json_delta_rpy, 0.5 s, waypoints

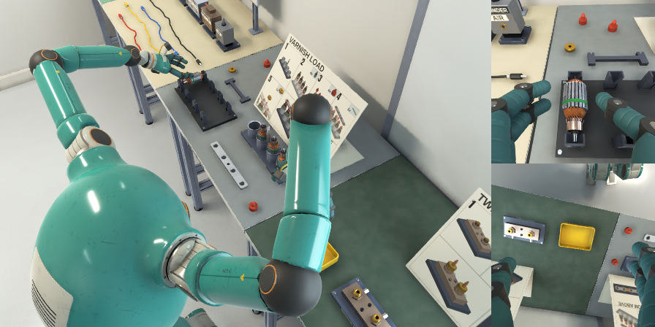R 328 -293 362, 0 0 -100, 0 100 0, 126, tips 0 -75 146, 12 74 147, -12 74 147. L 599 525 100, 79 -18 -58, -27 -96 -7, 50, tips 0 35 145, 12 -33 147, -12 -33 147. Base. Camera -135 -647 1144, 42 49 -76, 73 -68 -4

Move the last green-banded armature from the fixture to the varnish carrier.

{"right": {"position": {"x": 0.0, "y": -0.1, "z": 0.0}}, "left": {"position": {"x": 8.4, "y": -1.8, "z": -37.0}, "grip": 0.35, "thumb": {"thumb_x": 0.0, "thumb_y": -3.0, "thumb_z": 0.0}, "index": {"index_x": 0.0, "index_y": 3.0, "index_z": 0.0}, "middle": {"middle_x": 0.0, "middle_y": 3.0, "middle_z": 0.0}}, "base": {"forward": 0.0, "left": 0.1, "turn_left": 0.0}}
